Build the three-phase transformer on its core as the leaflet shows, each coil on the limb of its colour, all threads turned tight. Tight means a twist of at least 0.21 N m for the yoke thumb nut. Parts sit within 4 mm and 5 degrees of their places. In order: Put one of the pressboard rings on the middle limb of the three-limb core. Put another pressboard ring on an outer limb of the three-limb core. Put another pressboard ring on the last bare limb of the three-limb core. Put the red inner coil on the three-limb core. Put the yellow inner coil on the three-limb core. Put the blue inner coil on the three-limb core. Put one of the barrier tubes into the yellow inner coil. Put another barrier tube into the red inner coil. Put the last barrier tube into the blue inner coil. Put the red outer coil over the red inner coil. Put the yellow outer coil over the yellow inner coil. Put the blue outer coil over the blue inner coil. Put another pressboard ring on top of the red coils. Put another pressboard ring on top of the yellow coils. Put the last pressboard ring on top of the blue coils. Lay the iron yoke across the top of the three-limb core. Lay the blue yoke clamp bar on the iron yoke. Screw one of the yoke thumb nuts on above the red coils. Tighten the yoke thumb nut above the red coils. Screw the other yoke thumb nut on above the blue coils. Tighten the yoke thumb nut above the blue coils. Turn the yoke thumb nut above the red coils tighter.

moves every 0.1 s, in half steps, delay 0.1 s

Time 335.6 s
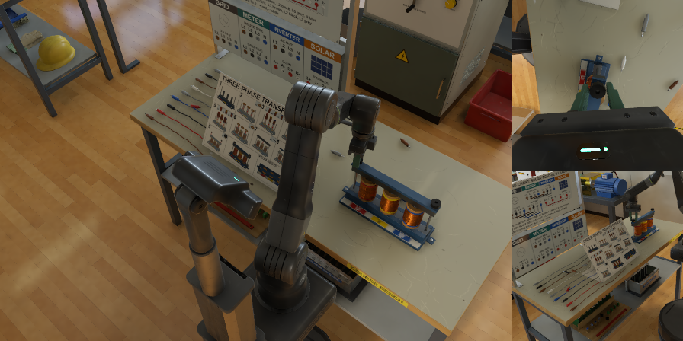C550 R568814513500600500543500590050e522697457

hold
R499496499
R499476499
R497450497
R494424494
R489408486
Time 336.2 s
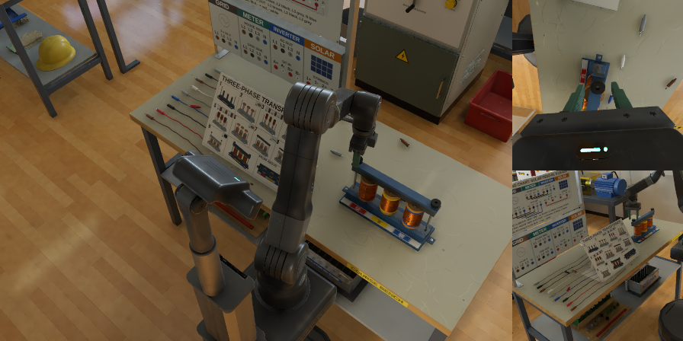C550 R568807513500600500543500590050e519695452

R472410468
R456424451
R444446435
R435464426
R434478425
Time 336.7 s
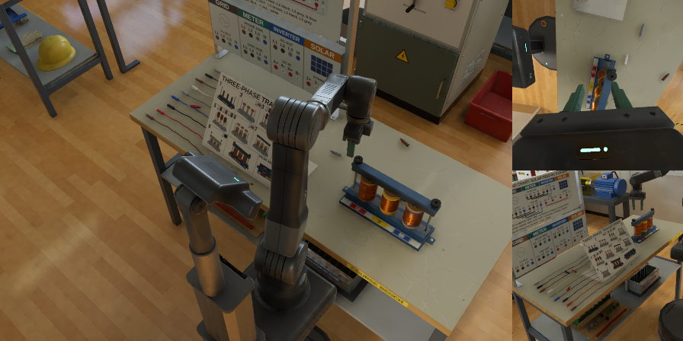C550 R557788501500600501543499590050e508689430

R438484429
R453490445
R468494464
R485498484
hold
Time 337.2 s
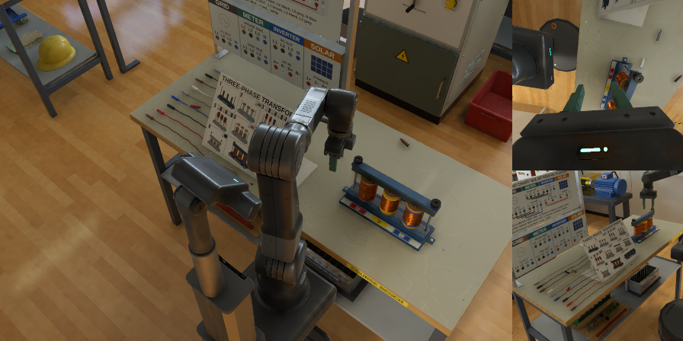C550 R544784487500600501543499590050e501688414

R500500500
hold
hold
hold
R500500500
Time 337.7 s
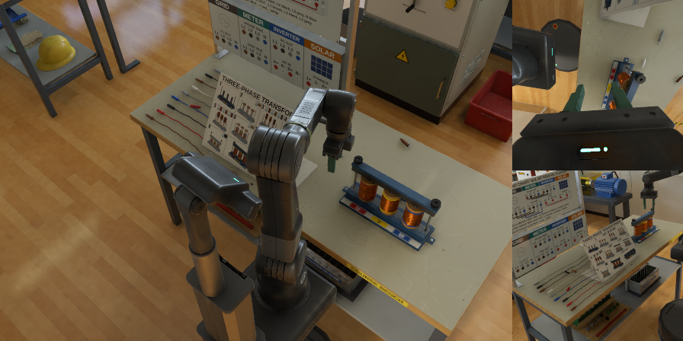C550 R544784487500600500543500590050e501688414

hold
hold
R500500500
hold
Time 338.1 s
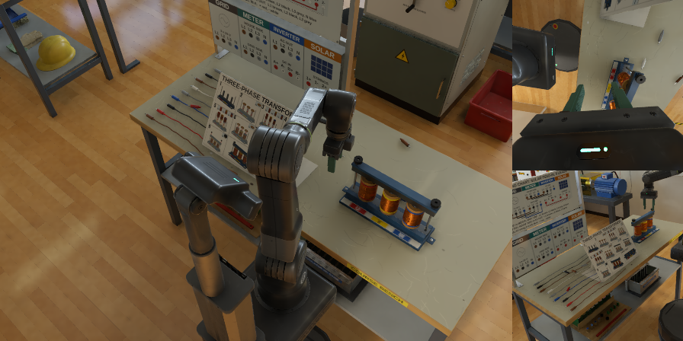C550 R544784487500600500543500590050e501688414

hold
R500500500
done
